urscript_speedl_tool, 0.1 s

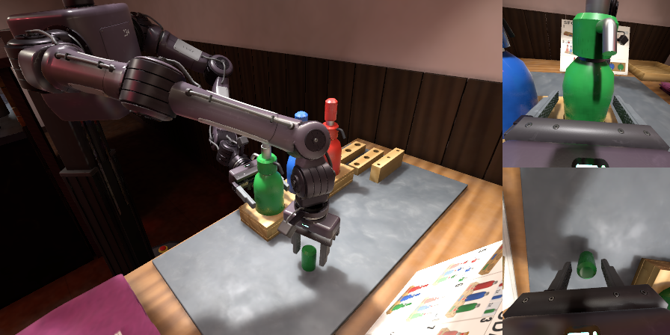R 90 530 457, 0 100 0, -80 0 60, 56. L 8 481 624, 56 21 -80, -82 0 -57, 104. Base. Camera 585, -4 53 85, 100 8 0

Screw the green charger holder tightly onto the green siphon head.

speedl(in_tool([0.000, 0.004, -0.003, 0.00, 0.00, 0.00]), a=5) # right
rq_move(125) # right
speedl(in_tool([-0.001, -0.001, 0.010, 0.00, 0.00, 0.00]), a=5) # left
rq_move(13) # left
set_base([0.000, 0.000, 0.00])
